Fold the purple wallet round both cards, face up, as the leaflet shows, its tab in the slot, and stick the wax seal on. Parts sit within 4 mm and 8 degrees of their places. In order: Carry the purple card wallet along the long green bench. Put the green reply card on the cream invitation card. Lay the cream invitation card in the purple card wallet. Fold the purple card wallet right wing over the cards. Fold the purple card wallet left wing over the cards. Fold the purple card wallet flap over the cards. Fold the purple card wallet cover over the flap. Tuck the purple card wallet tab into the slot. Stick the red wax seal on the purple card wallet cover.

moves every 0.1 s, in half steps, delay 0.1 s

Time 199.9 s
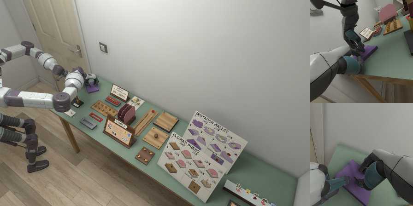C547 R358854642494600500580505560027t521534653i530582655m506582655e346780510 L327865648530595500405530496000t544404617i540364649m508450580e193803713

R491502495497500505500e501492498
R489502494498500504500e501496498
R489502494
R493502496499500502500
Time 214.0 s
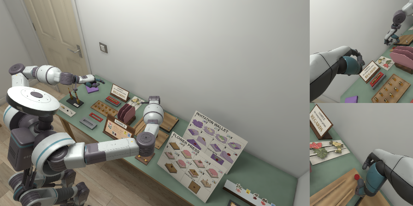C547 R509846561500600501511499599024t524527633i525589635m508554593e498772422 L390792565521595524425532442000t545404617i540364650m508450580e250767573

R505522509
R504520504
R503512503
R503508503
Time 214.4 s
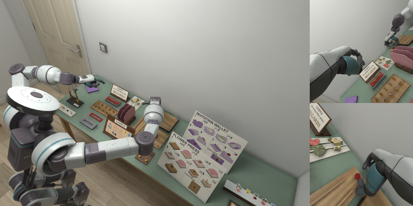C547 R510851563500600500511500599024t524527633i525589635m508554593e496775425 L391792565521595524425532443000t545404617i540364650m508450580e250767572

R501504501
hold
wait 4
R500498500
hold
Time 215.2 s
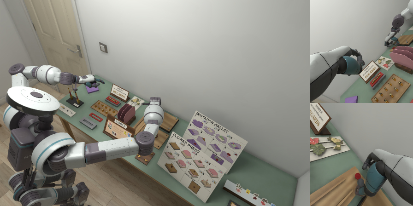C547 R510852563500600500511500599024t524527633i525589635m508554593e496776426 L391792565521595524425532442000t545404617i540364650m508450580e250767572

hold
hold
R500508503
R500518506
R498522507499502501500e497506511
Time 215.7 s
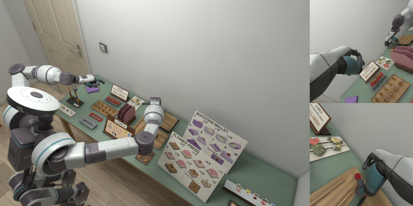C547 R510852563500600500511500599024t524527633i525589635m508554593e496776426 L391792565521595524425532443000t545404617i540364650m508450580e250767572

R500520506e497504508
R500520503e497508506
R501520501e497510503
R500520500e497510500
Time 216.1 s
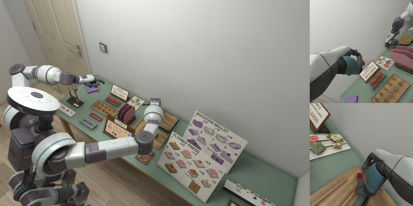C547 R510856564500600499512501599024t524527633i525589635m508554593e495778428 L391792565521595524425532443000t545404617i540364650m508450580e250767573

R500514500e499506501
Re500502503
hold
R500500500
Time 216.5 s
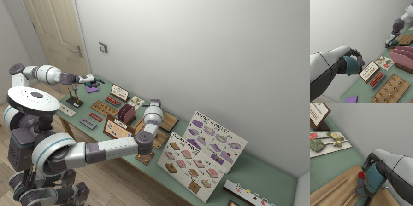C547 R510859564500600499512501599024t524527633i525589635m508554593e495779428 L391792565521595524425532442000t545404617i540364650m508450580e250767573

hold
Rt500502500i500498500
Rt500505500i501495500
Ri501495500
Ri501495500
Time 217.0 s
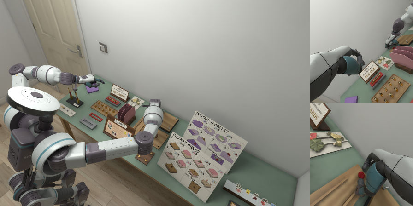C547 R510859564500600500512501599022t524529633i525587635m508554593e495779428 L391792565521595524425532443000t545404617i540364650m508450580e250767573

Ri500495500
Rt499502500i500495500
Rt499502500i500495500
Rt500503500i501495500
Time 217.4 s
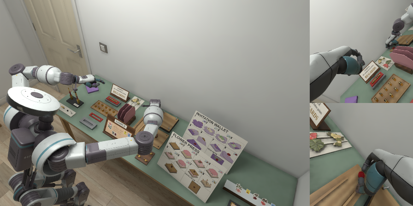C547 R510859564500600500512501599015t524532634i526581635m508554593e495779428 L391792565521595524425532442000t545404617i540364650m508450580e250767573

Rt500498500i501495500
Ri501495500
Rt500501499i500499499
Rt500504499i500498499m500500497
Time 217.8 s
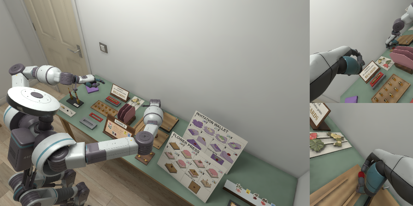C547 R510859565500600500512500599013t524532634i527576636m508554593e495779428 L391792565521595524425532442000t545404617i540364650m508450580e250767573

Rm500499496
Ri500498499
Rm500500496
Rm500500496
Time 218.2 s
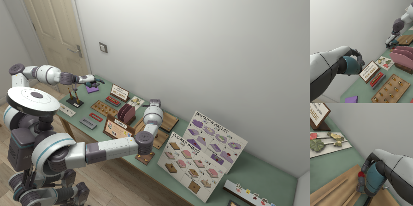C547 R510859564500600500512500599010t524535633i526576636m508553590e495779428 L391792565521595524425532443000t545404617i540364650m508450580e250767573

Rm500500496
hold
Rm500501497
hold
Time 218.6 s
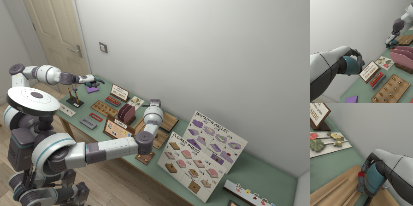C547 R510859564500600499512501599010t524535633i526576635m508554585e495779428 L391792565521595524425532443000t545404617i540364650m508450580e250767573

R500496500
R499488499
R497470497503502500500t500502499i501496498
R494452494504506499500
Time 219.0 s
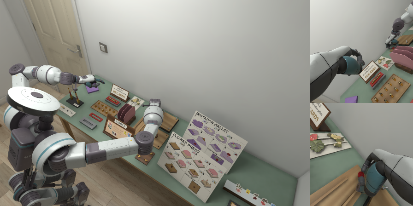C547 R510857564500600500512500599010t524535633i526576635m508555583e495779428 L391792565521595524425532442000t545404617i540364650m508450580e250767573

R492434488504508499500e512460475
R488420487507510499500e513452471
R488410484507512499500e512450461
R483404483509512497500e511452459
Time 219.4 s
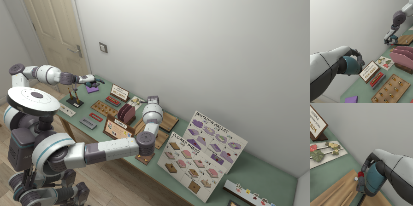C547 R508842562501600504519496598010t524535634i527576635m508555583e498771422 L391792565521595524425532443000t545404617i540364650m508450580e250767573

R485400481509514497500e509454461
R482400481507514499500e507456463
R482402481507514499500e505460465
R482402478507514496500e504460466
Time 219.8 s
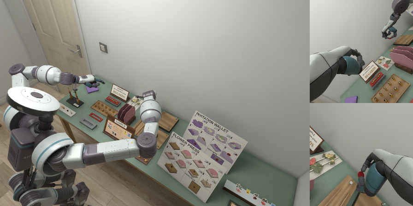C547 R505820558504599510529489595010t524535634i527576635m508555583e500761413 L391792565521595524425532443000t545404617i540364650m508450580e250767573

R475416471507514496500e502462465
R467424465509516497500
R457444452507516499500
R449460441507514499500
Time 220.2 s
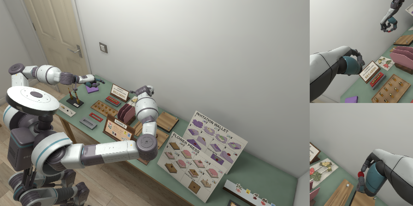C547 R499802551508598516539482590010t524535634i527576635m508555583e500753405 L390792565521595524425532443000t545404617i540364650m508450580e250766572

R442470434509514497500e503492439
R434482428509514497500e500494445
R430486423506514497500e500498445
R431484425507514496500e498500452
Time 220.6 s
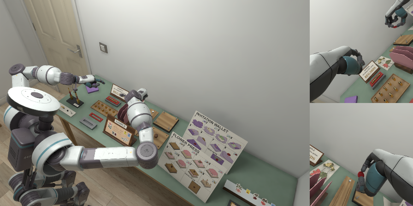C547 R486797536512597522549475584010t524535634i527576635m508555583e501752392 L391792565521595524425532443000t545404617i540364650m508450580e250767573

R432490423507514499500e497502456
R437492428507514499500i500497499e495496466
R445490439504512499500
R453494451501510499500
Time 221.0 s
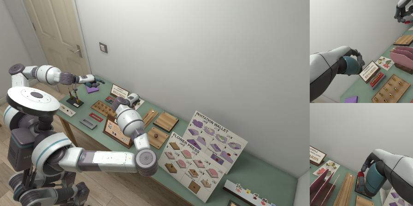C547 R472793520517595527557468576010t524535634i526576635m508555583e500752382 L391792565521595524425532443000t545404617i540364650m508450580e250767572

R467496465501508499500
R479498478
R490500490
hold
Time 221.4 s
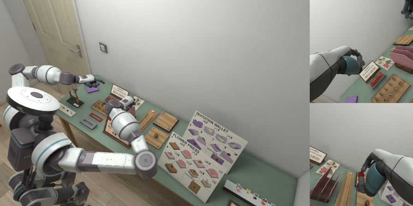C547 R466792513519594528560466573010t524535634i526576635m508555583e500752379 L391792565521595524425532442000t545404617i540364650m508450580e250767573

hold
hold
hold
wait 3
B500502500
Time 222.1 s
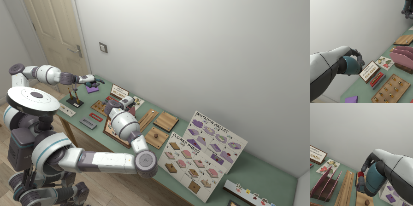C547 R466792513519594527560467573010t524535633i526576635m508555583e500752379 L391792565521595524425532443000t545404617i540364650m508450580e250767573

B499505500
B498508500
B498511500
B498514500
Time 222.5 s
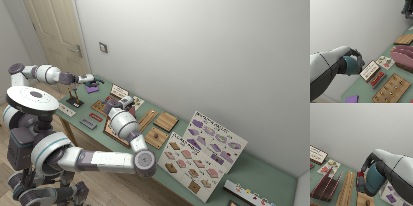C547 R464793514519594527560467573010t524535633i526576635m508555583e498752380 L389792566521595524425532443000t545404617i540364650m508450580e249767574

B497516500
B496518500
B496521500
B496523500
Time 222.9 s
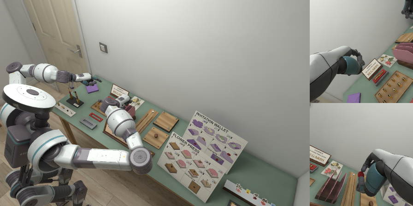C547 R457793518519594527560467573010t524535633i526576635m508555583e493752384 L382792570521595524425532442000t545404617i540364650m508450580e243767577

B495525500
B495527500
B495530500
B494531500
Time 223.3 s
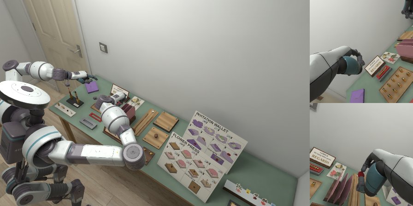C547 R448792525519594527560467573010t524535633i526576635m508555583e483752390 L373792577521595524425532443000t545404617i540364650m508450580e233767583

B494533500
B494534500
B494535500
B493536500
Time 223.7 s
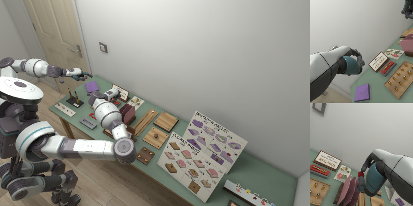C547 R435792533519594527560467573010t524535633i526576635m508555583e471752398 L360792585521595524425532443000t545404617i540364650m508450580e221767591

B493538499
B493539499
B493539500
B492539500
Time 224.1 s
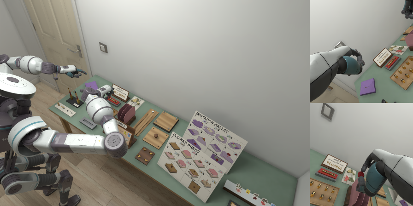C547 R421792542519594527560467573010t524535633i526576635m508555583e457752407 L346792594521595524425532443000t545404617i540364650m508450580e208767601

B492540500
B493540500
B493539500
B493539500
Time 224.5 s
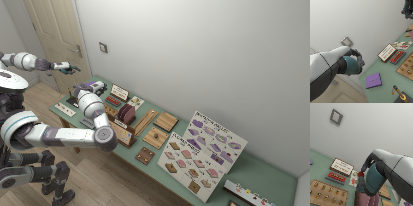C547 R406792552519594527560467573010t524535633i526576635m508555583e442752416 L331792604521595524425532443000t545404617i540364650m508450580e193767610

B493539500
B493538500
B493537500
B493536500
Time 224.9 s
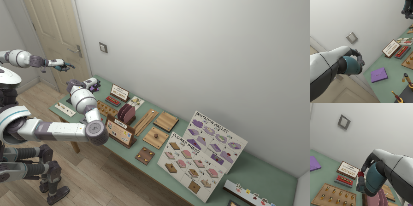C547 R392792561519594527560467573010t524535633i526576635m508555583e428752426 L317792614521595524425532443000t545404617i540364650m508450580e178767620

B493535500
B494533500
B494532500
B494530500
